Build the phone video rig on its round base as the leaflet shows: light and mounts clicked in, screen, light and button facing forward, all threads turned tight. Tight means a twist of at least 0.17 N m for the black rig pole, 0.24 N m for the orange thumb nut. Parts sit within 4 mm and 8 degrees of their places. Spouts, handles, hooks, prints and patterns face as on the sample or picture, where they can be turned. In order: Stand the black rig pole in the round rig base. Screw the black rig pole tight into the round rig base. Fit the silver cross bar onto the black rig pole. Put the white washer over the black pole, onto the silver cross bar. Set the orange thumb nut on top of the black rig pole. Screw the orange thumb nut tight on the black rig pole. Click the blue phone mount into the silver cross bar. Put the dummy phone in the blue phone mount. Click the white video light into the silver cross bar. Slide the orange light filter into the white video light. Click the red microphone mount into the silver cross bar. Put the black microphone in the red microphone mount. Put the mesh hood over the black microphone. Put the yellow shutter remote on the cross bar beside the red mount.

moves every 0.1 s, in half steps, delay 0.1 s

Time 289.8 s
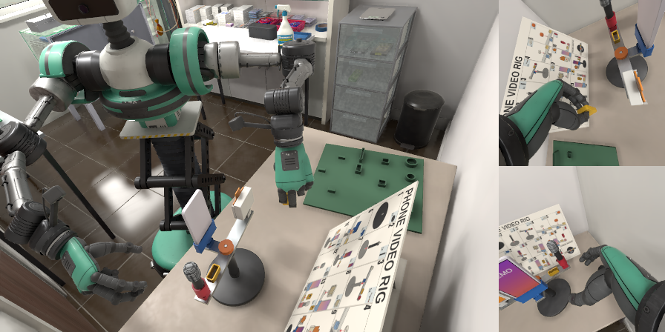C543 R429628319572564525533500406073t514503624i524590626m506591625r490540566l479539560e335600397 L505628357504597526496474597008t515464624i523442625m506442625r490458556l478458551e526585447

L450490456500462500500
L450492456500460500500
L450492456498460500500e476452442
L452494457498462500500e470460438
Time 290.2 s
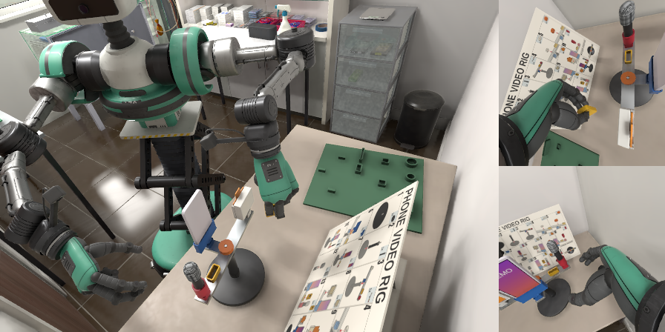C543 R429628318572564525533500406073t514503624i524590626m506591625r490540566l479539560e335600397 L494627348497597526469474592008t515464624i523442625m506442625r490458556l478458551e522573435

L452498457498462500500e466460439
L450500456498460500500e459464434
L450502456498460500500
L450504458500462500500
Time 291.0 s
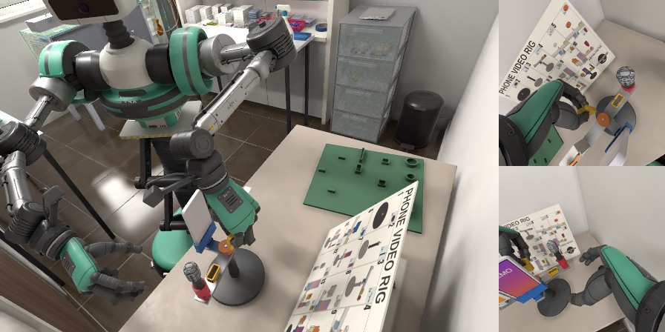C543 R429628318572564525533501406073t514503624i524590626m506591625r490540566l479539560e335600397 L474628331486597520426476563008t515464624i523442625m506442625r490458556l478458551e502562410

L457516462500464500500
L462516467500468500500
L473514476498476500500
L483508486498486500500
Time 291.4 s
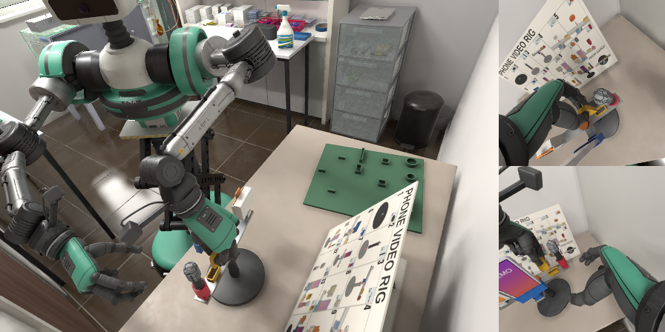C543 R429628318572564525533501406073t514503624i524590626m506591625r490540566l479539560e335600397 L465632323482597516413476543008t515464624i523442625m506442625r490458556l478458551e491563401

L493502494500494500500
hold
hold
Lt502489497m500507496r500499500
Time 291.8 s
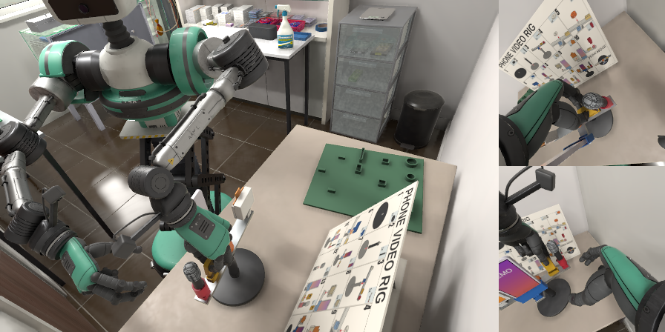C543 R429628318572564525533500406073t514503624i524590626m506591625r490540566l479539560e335600397 L464633322481597515411476539008t515464624i523442625m506442625r490458556l478458551e489563400

hold
hold
hold
hold
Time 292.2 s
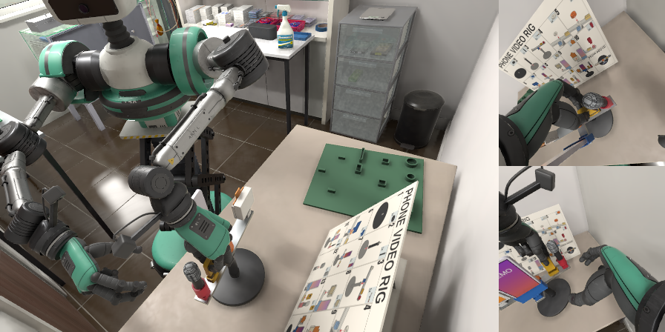C543 R429628318572564525533500406073t514503624i524590626m506591625r490540566l479539560e335600397 L464633322481597515411476539008t515465624i523442625m506442624r490457556l478458551e489563400

L504502501498500500500
L505504503496500501500
L505506503
L502506500
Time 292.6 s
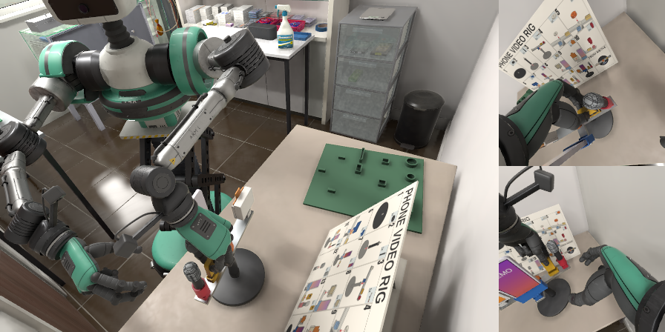C543 R429628318572564526533501406073t514503624i524590626m506591625r490540566l479539560e335600397 L464633322481597514411477539008t515465624i523442625m506442624r490457556l478458551e491563400

L500510500500500498500
L498510502
L496512501499500496500
L496512501497500495500
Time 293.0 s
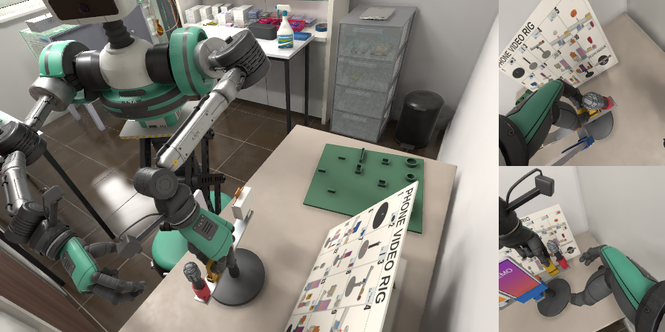C543 R429628319572564525533500406073t514503624i524590626m506591625r490540566l479539560e335600397 L464635322482597513411478539008t515465625i523443625m506443624r490457556l478458551e490563400

L498512502t501487496i499506498m500505498
hold
hold
L500506498
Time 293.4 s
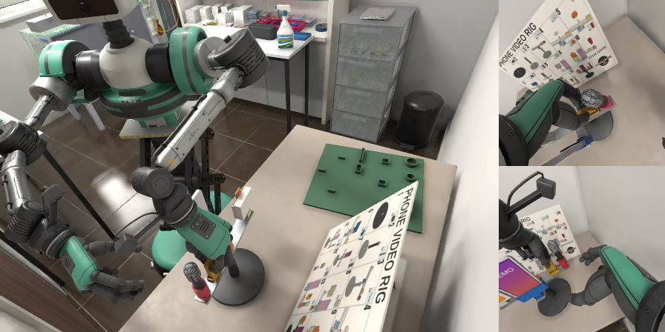C543 R429628319572564525533500406073t514503624i524590626m506591625r490540566l479539560e335600397 L464635323483598512410480540008t514466625i523444625m507443624r490457556l478458551e490563400

L500500500
L500496500t503486496m499504499
L498494500
L498494502
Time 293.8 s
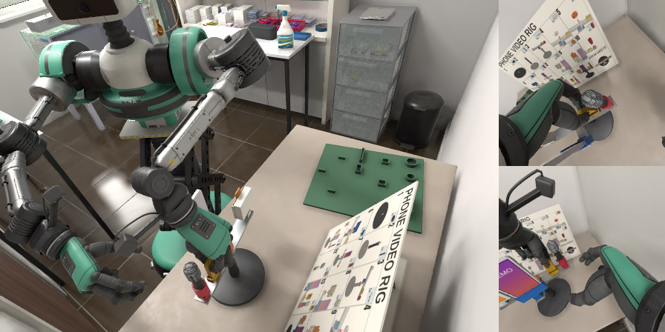C543 R429628318572564526533501406073t514503624i524590626m506591625r490540566l479539560e335600397 L464635322483598512410480540008t515466625i523443625m506443624r490457556l478458551e490563400

L498494502
hold
hold
hold
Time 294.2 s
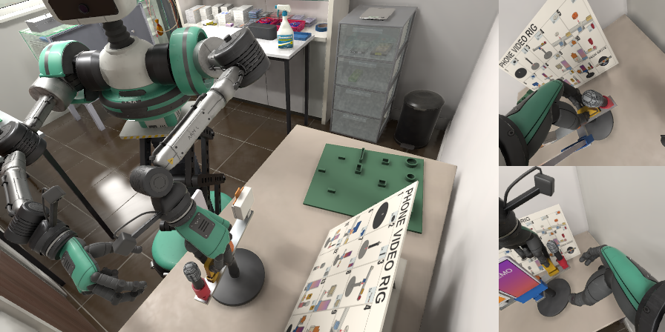C543 R429628318572564525533500406073t514503624i524590626m506591625r490540566l479539560e335600397 L464634322483598512410480540008t515465625i523443625m506442625r490457556l478458551e490563400

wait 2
L498500500
hold
L498502500
L500506500
L500508500
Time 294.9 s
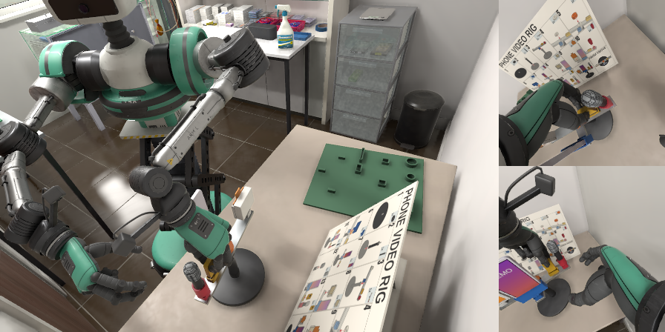C543 R429628318572564525533500406073t514503624i524590626m506591625r490540566l479539560e335600397 L464634322483598512410480540008t515465625i523443625m506442625r490457556l478458551e490563400

L500510500
L500508502
L500508502
hold
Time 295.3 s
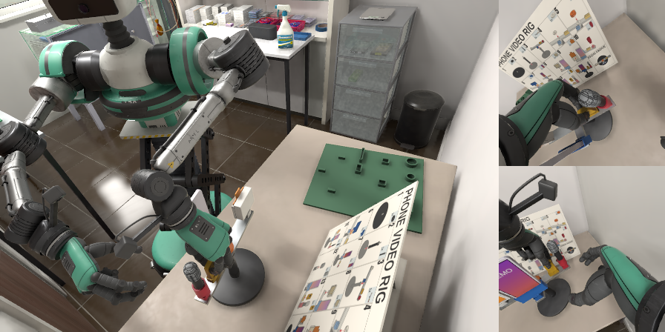C543 R429628318572564525533500406073t514503624i524590626m506591625r490540566l479539560e335600397 L464636322483598512410480540008t515465625i523442625m506442625r490457556l478458551e490564400

hold
hold
Lt501487496
hold
hold
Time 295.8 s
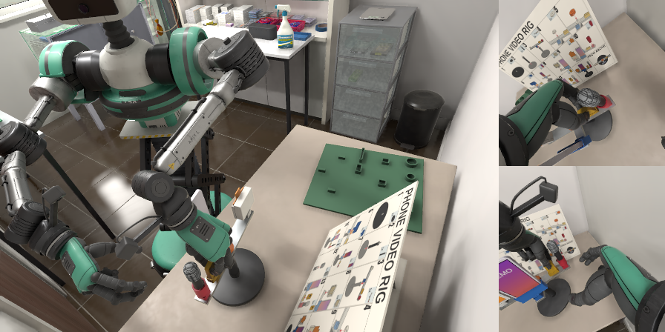C543 R429628318572564525533500406073t514503624i524590626m506591625r490540566l479539560e335600397 L464637322483598512410480540008t515465625i523442625m506442625r490457556l478458551e490564400

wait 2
L500502502
L500506502
L500508502
L500506500
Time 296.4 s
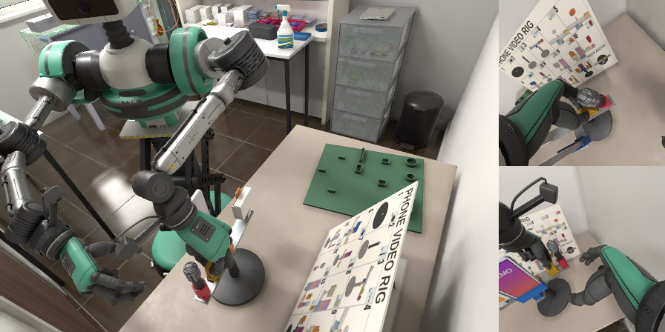C543 R429628318572564525533500406073t514503624i524590626m506591625r490540566l479539560e335600397 L464638323483598512410480540008t515465625i523442625m506442625r490457556l478458551e490564400

hold
hold
hold
hold
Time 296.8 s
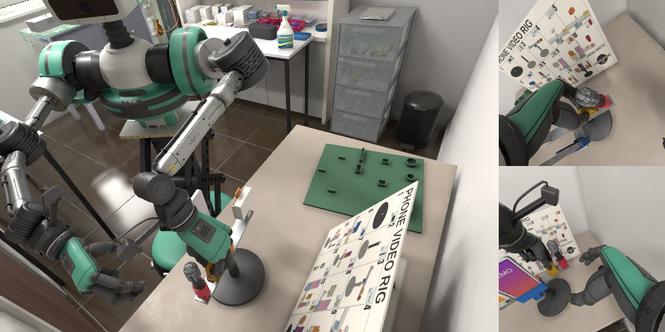C543 R429628319572564525533500406073t514503624i524590626m506591625r490540566l479539560e335600397 L464638323483598512410480540008t515465625i523443625m506442625r490457556l478458551e490564399

hold
L500502500
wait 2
R479498504499508504500 Lt501490497i499505498m500504498
R458498507499514506500 L500500500t500497499i500502499m500501499
R445498511496516507500 Lt500501500i500499500m500499500
R452500512499514506500e440476512 Lt500501500i500498500m500498500
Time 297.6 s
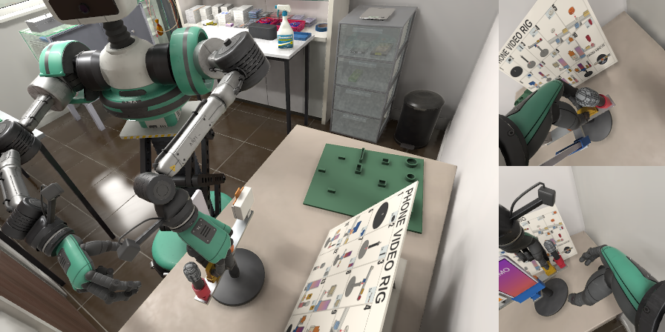C543 R423628319572566520527500404073t514503624i524590626m506591625r490540566l479539560e326598399 L464638323483598512410480540009t515466625i523442625m506442625r490457556l478458551e490564399

R472500508499508504500 Lt500501500i500498500m500498500
R491500504 L502498500t500502500i500497500m500497500
L504484499t500506500i500495500m500495500r500501501l500501501
L507466497t500507499i500493500m500494500r500503503
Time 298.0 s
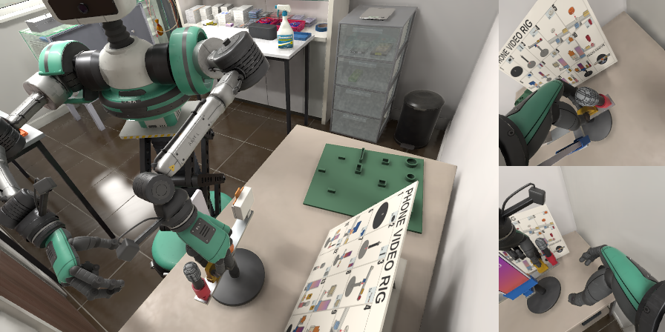C543 R418628320571568516522500402073t514503624i524590626m506591625r490540566l479539560e321596400 L464638323483598512410480540014t515468625i523439625m506439625r490457556l478458551e490564400

L507452497r500502506l501502505
L511450498t500502500m500497501l501501504
L520460500496496501500r500500503l501501506
R500500500 L536472506490490500500r500500502e530498521
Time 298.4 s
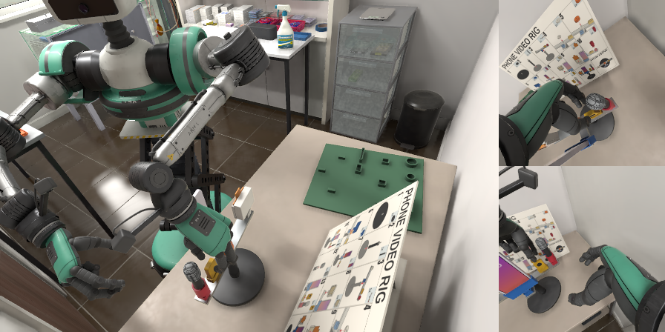C543 R418628321571568516522500402073t514503624i524590626m506591625r490540566l479539560e321596400 L466629322483598512410480540026t514474624i523433625m506433625r490460562l479460555e491561402

L557474512484484501500r500500502l500501504
L574468516479482502500r500500502l500500502
L586462517475480503500r500500502l500500501
L588460519473478502500r500500502
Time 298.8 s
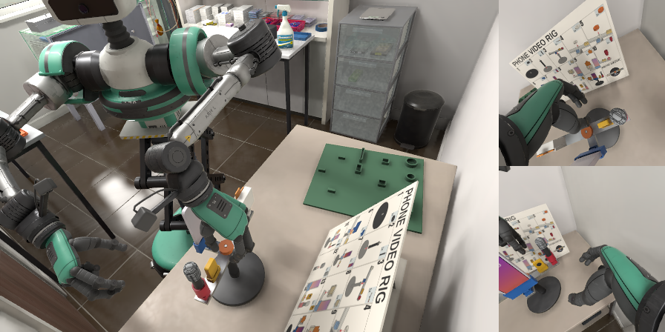C543 R418628320571568516522500402073t514503624i524590626m506591625r490540566l479539560e321596400 L478623323482598498407483532026t514474625i523433625m506433626r490460564l479461559e502560411

L586460519473478500500
L576464516478480499500
L561474511482484498500
L541482507488488499500
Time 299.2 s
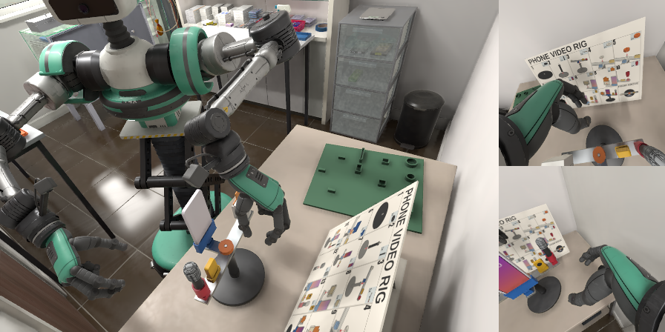C543 R418628321571568516522500402073t514503624i524590626m506591625r490540566l479539560e321596400 L494615326483596478403487521026t514474625i523433625m506433626r490460566l479461559e512562421

L522490505
L506496501498498500500
hold
hold
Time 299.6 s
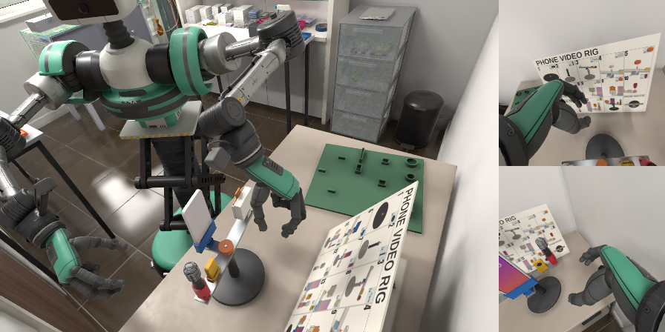C543 R418628320571568516522500402073t514503624i524590626m506591625r490540566l479539560e321596400 L498614326484595473402488517026t514474625i523433625m506433626r490460566l479461559e513562423

hold
hold
hold
hold
